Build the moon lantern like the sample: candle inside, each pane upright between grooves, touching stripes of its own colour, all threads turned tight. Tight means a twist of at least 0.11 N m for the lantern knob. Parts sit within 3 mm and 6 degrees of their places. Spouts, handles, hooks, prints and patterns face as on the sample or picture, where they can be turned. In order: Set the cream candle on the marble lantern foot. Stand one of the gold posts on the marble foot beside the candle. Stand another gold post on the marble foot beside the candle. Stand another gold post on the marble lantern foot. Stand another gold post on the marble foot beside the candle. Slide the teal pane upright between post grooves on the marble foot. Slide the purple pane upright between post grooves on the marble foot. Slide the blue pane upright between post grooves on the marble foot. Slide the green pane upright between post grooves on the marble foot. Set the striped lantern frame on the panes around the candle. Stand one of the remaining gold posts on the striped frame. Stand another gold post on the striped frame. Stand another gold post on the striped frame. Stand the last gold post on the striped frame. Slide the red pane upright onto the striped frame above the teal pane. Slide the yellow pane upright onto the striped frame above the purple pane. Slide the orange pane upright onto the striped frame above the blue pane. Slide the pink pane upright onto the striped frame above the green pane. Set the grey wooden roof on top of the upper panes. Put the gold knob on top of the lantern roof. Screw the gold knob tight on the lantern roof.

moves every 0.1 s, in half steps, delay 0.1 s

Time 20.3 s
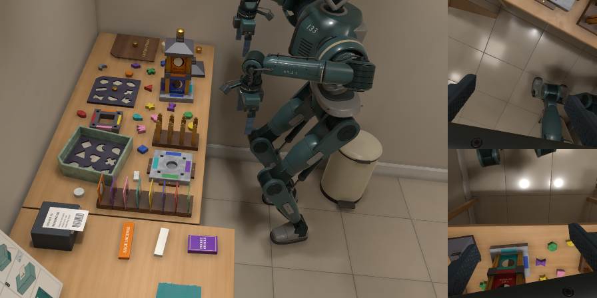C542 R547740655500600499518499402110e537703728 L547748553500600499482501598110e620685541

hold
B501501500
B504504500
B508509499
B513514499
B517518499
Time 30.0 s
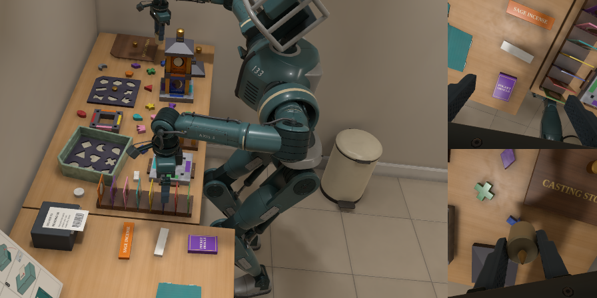C542 R463776720500600500453500588034e539720718 L489748477500600499485501599110e562685462

R472484379
R474482380e450492481 Le500502500
R477482380
R481480378
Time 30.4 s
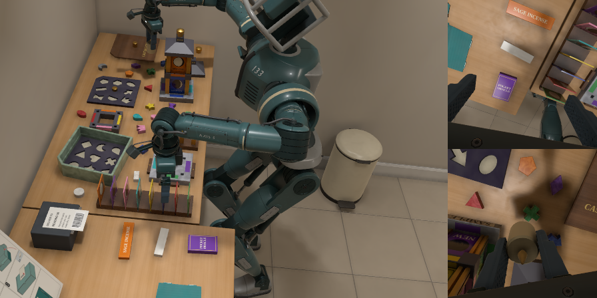C542 R458773694500600500453500588034e530720715 L489748477500600499485501599110e562685462

R486482378
R492482377500498500500
R498482377
R503482376500500500500
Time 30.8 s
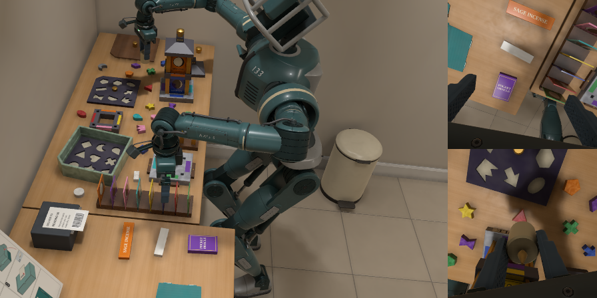C542 R454769667500600500452500588034e518719708 L489748477500600499485501599110e562685462

R510482377e442484451
R516482380
R521482381
R528482379
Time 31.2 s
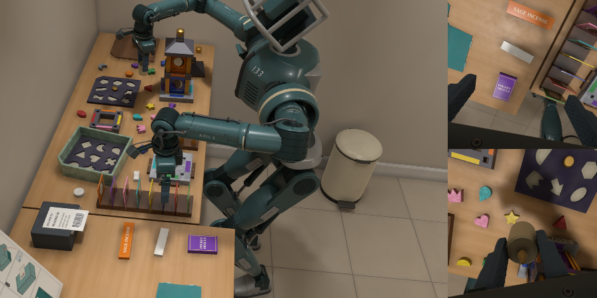C542 R456765641499600500452500588034e505716698 L489748477500600499485501599110e562685462

R532482380
R538482382500500500500
R544482385
R548482389
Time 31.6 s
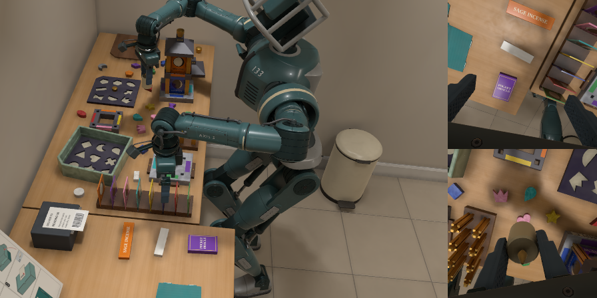C542 R463761614500600500452500588034e494714683 L489748477500600499485501599110e562685462

R551482388e466478413
R553484390500500500500
R554488388
R554498388
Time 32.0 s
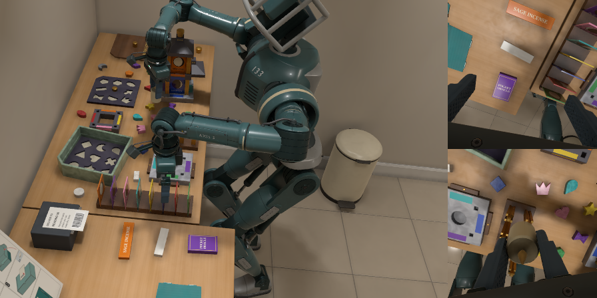C542 R474757590500600500452500588034e486710664 L489748477500600499485501599110e562685462

R551512391
R549536397
R545560407
R534586426
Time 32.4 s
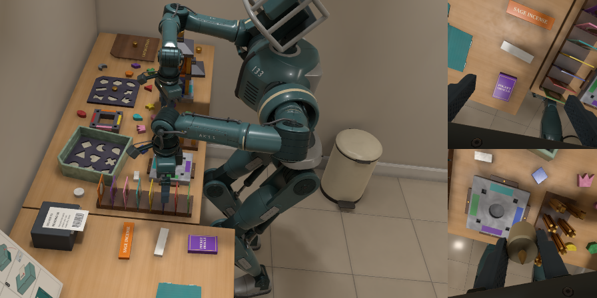C542 R485760566500600500452500588034e484710642 L489748477500600499485501599110e562685462

R524604447
R513614469
R506610484
R502584494
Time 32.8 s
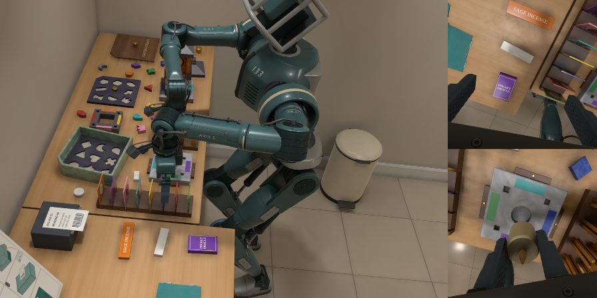C542 R492781554500600500452500588034e484721629 L489748477500600499485501599110e562685462

R500554500
R499524502
R499508502
hold
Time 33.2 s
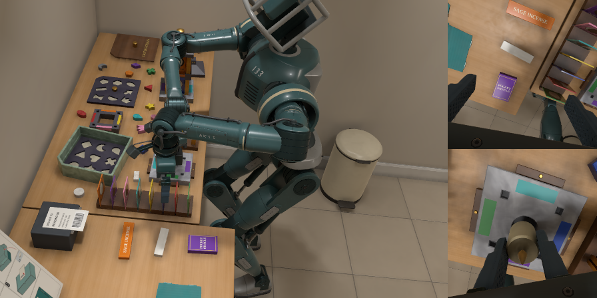C542 R492794553500600499452500588034e485727628 L489748477500600499485501599110e562685462

hold
hold
R500508503
R499516504
R499522502499500502500
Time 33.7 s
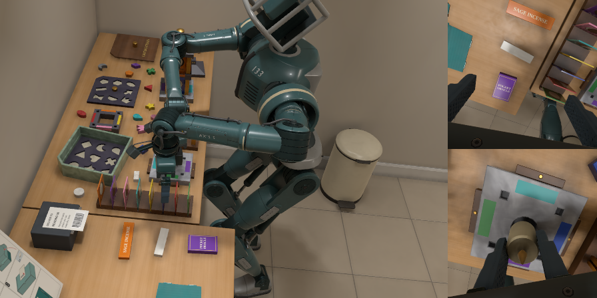C542 R492795554500600499452500588034e485728628 L489748477500600499485501599110e562685462

R499524502
R499522502
R500520500
hold
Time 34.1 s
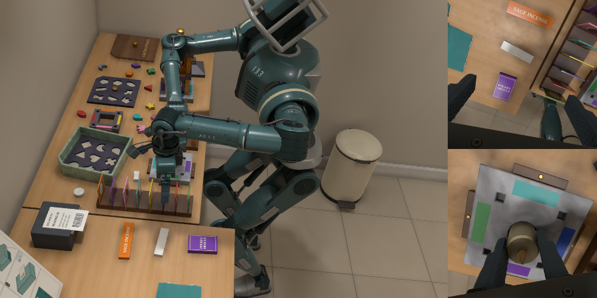C542 R492799554499600499452500588034e485730628 L489748477500600499485501599110e562685462

R500504500
hold
hold
R500500500
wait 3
R500500500500500500512
hold
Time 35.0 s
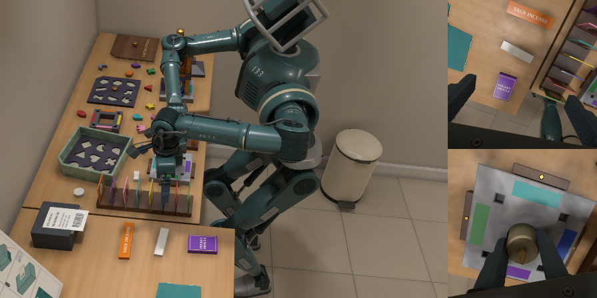C542 R492800554499600499452501588034e485731628 L489748477500600499485501599110e562685462

hold
hold
R500496500
R500484500
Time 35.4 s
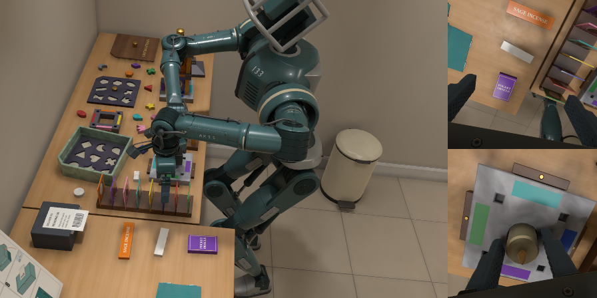C542 R492800554499600499452501588046e485731628 L489748477500600499485501599110e562685462

R502466501
R506444508500504500500
R513430525500512500500
R527430552500524500500
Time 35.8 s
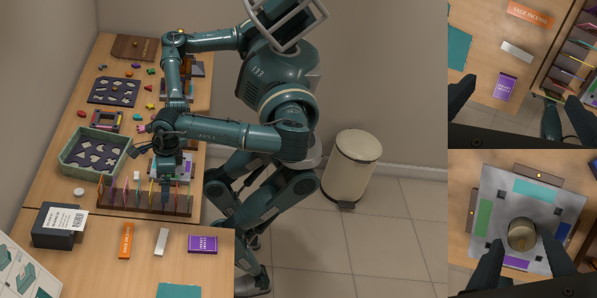C542 R492793555499600499453501588046e485727629 L489748477500600500485501599110e562685462

R541436575501534498500
R548440589501540498500
R549444590501542498500
R548448586501540498500
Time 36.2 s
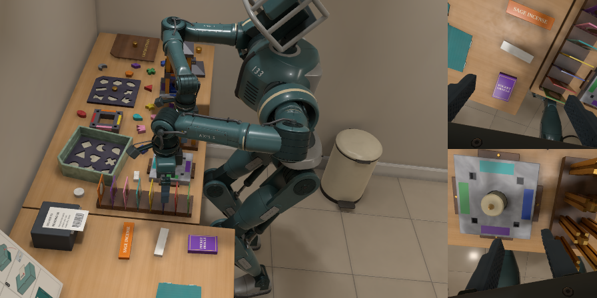C542 R500779569499600499475501597046e483720643 L489748477500600500485500599110e562685462

R541456575501536498500
R530468554501526498500
R518482531501514498500
R508494512501506498500
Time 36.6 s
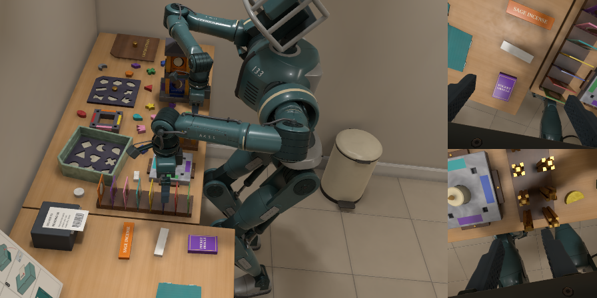C542 R508769584499600499500501600046e484714656 L489748477500600500485500599110e562685462

hold
R500500500
hold
Re501488498
Re504466498
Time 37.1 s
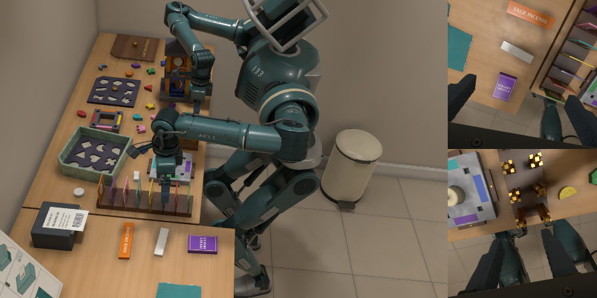C542 R509768586500600499502501600046e485714658 L489748477500600499485501599110e562685462

Re507450498
Re510442498
Re512442495
Re510458498
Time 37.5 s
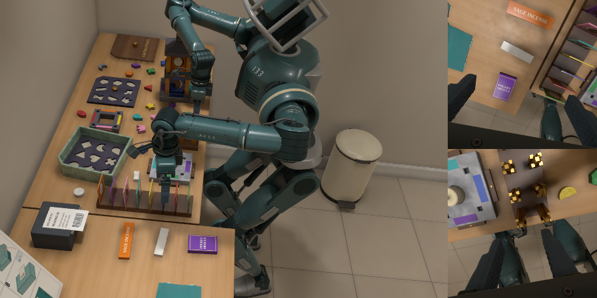C542 R509768586500600499502501600046e486704657 L489748477500600499485501599110e562685462

hold
hold
hold
R500508500501502498479
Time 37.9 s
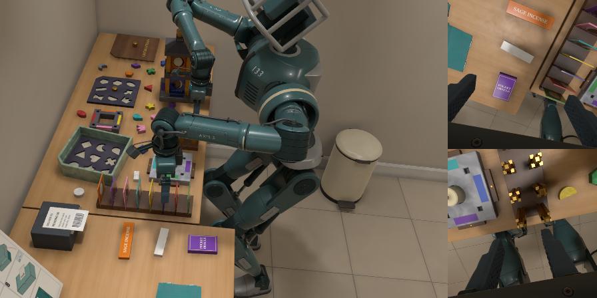C542 R509768586500600499502501600046e487699657 L489748477500600499485501599110e562685462

R500516500
R498522499
R500524497
R500526497
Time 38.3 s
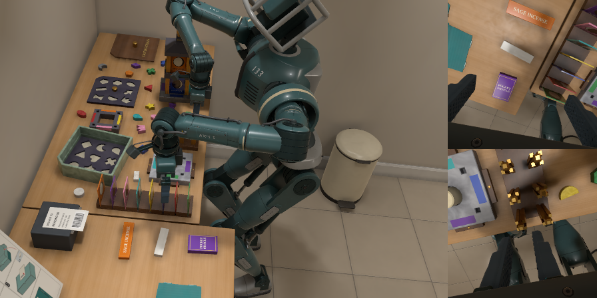C542 R509772586500600500503500600025e486701656 L489748477500600499485501599110e562685462

R501526498
R500532500
R500538500
R500550500
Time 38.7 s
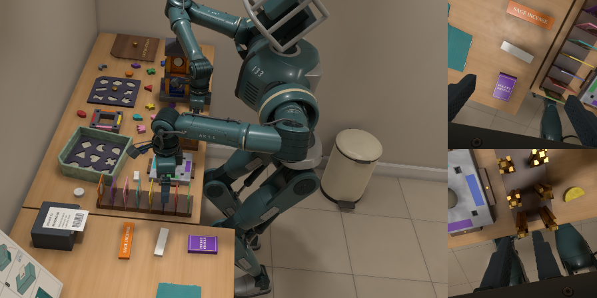C542 R509778585500600500503500600025e485704655 L489748477500600499485501599110e562685462

R500556500
R500548500
R500532500
R500516500
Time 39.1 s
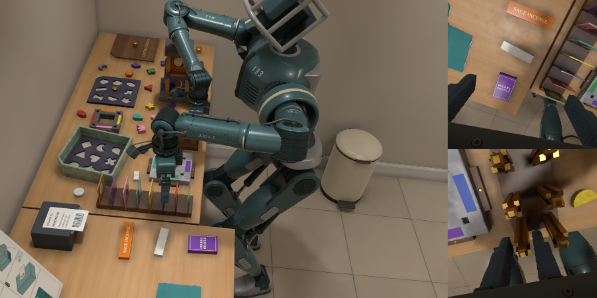C542 R509789585501600500503500600025e484711653 L489748477500600499485501599110e562685462

hold
hold
hold
R500500500500500500474
hold
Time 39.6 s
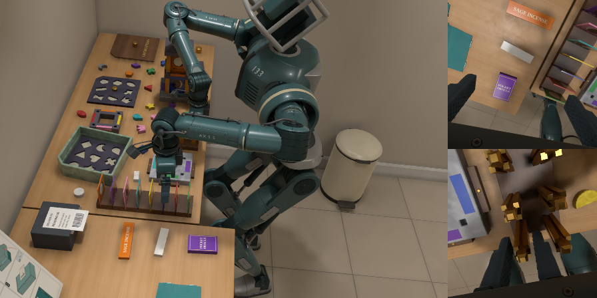C542 R509790585500600500503500600025e484712653 L489748477500600499485501599110e562685462

hold
hold
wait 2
R500492500
R500478500
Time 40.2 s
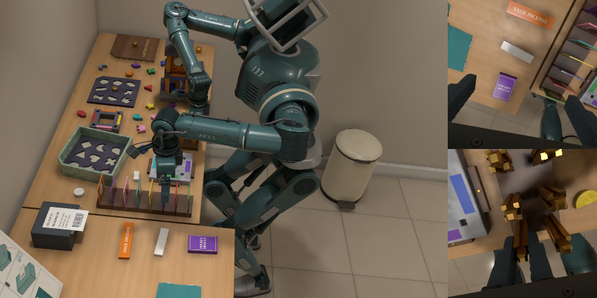C542 R509790585500600500503500600015e484712653 L489748477500600499485501599110e562685462

R498460496e504470501
R498444487
R494450464
R488476431
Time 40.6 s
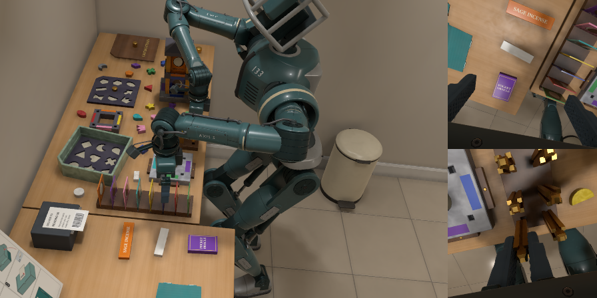C542 R509782584500600500503500600015e485707653 L489748477500600499485501599110e562685462

R480498404
R477510388
R477514383
R477516385
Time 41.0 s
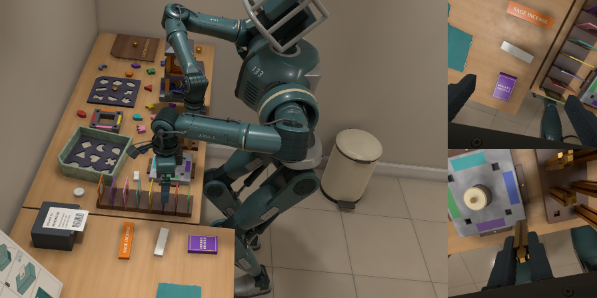C542 R505780566501600501503499600015e484708636 L489748477500600499485501599110e562685462

R481514405
R488508434
R493504462
hold
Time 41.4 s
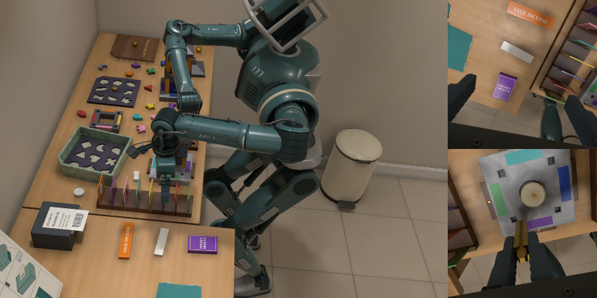C542 R502783546501600500503499600015e488712618 L489748477500600499485501599110e562685462

hold
hold
hold
R500508500
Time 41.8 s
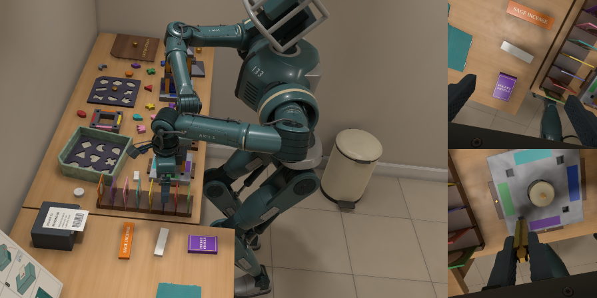C542 R501783544500600500503500600015e488712617 L489748477500600499485501599110e562685462

R500518500
R500522500
R498522499
R500520500
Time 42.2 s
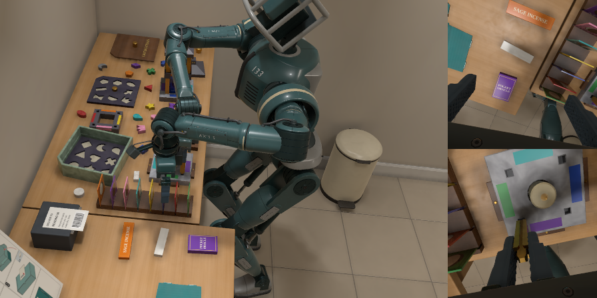C542 R501786544500600500503500600015e488714616 L489748477500600499485501599110e562685462

R500518500
R500510500
R500504500500500500500
hold
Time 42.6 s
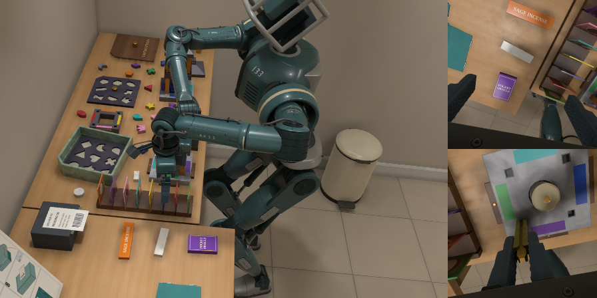C542 R501789544500600500503500600015e488716616 L489748477500600499485501599110e562685462

hold
R500500500
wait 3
R500500500500500500511
hold
hold
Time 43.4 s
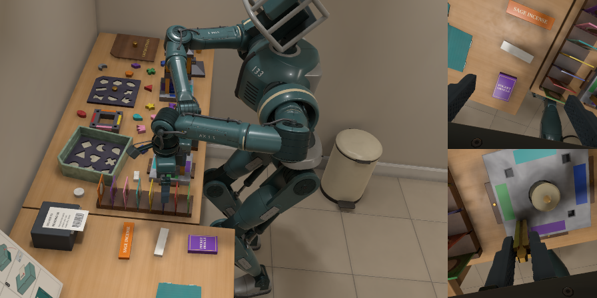C542 R501789544500600500503500600023e488716616 L489748477500600499485501599110e562685462

hold
R500496500
R500484500
R499464502
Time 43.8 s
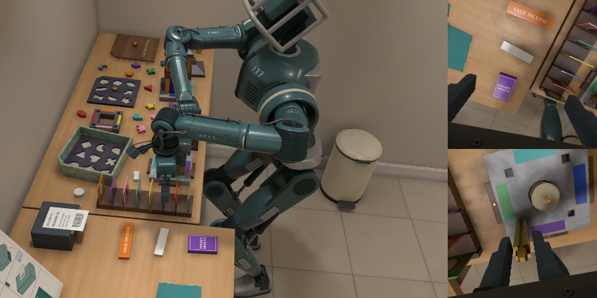C542 R501788544500600500503500600026e488715616 L489748477500600499485501599110e562685462

R498438506
R490426518
R475438544
R460460571
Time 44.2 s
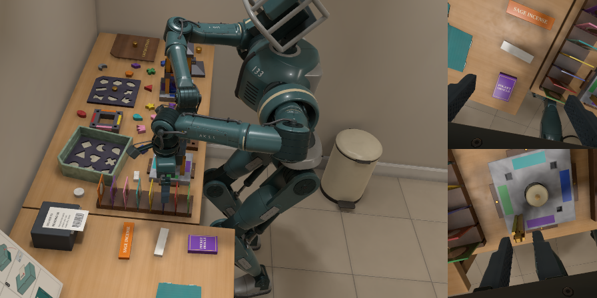C542 R500775546500600499503501600026e488709619 L489748477500600500485500599110e562685462

R446480593
R440492604
R437498607
R440502604
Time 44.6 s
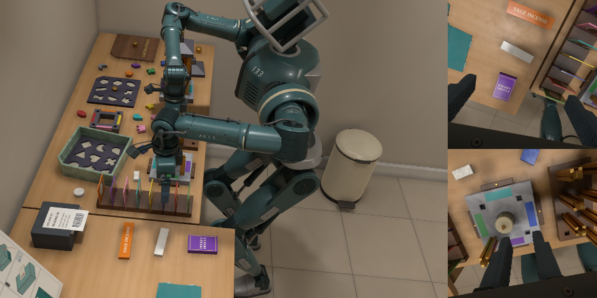C542 R488772567500600499503501600026e484706639 L489748477500600500485500599110e562685462

R446508593
R457520574
R474542543
R486554520
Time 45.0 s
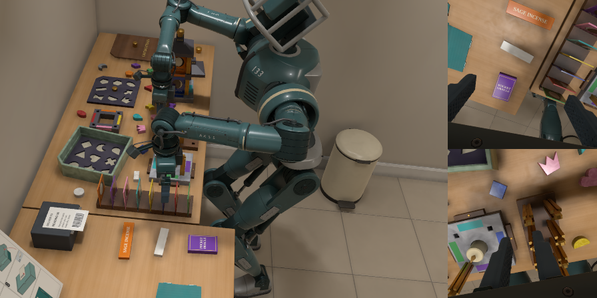C542 R477775585500600499503501600026e485708658 L489748477500600500485500599110e562685462

R496550507
R499532502
R500516500
hold
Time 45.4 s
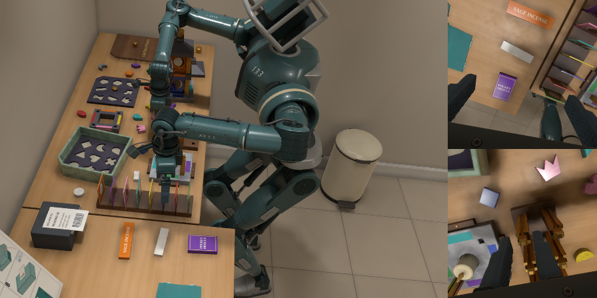C542 R476784587500600500503500600026e485713660 L489748477500600499485501599110e562685462

hold
hold
Re501480496
Re502464491
Re503462490
